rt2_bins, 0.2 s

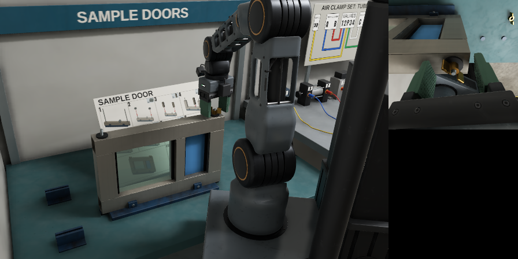R 188 -299 1031, 0 0 -100, -72 -69 0, 62. Base. Camera 152 709 1453, 9 -89 -44, -99 -11 3

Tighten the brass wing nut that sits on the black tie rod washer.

0 128 128 128 128 128 128 196 128 128 128
